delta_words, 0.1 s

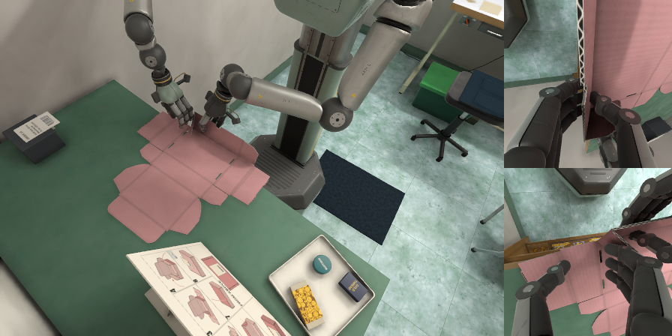R -216 749 693, 20 97 -15, 76 -25 -61, 52, tips 0 -36 145, 23 32 147, 0 34 146, -23 34 146. L -117 769 666, -40 91 -12, -58 -35 -74, 0, tips 0 9 144, 23 -6 147, 0 -6 146, -23 -5 146. Base. Camera 1577, 6 84 54, 100 -7 0

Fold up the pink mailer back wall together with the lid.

R up 1 tipaway 0 open 1t500500500i500504501m500500500r500500500 L away 1 tipaway 0 open 1t500475486i500517491m500511494r500513494 B500500500
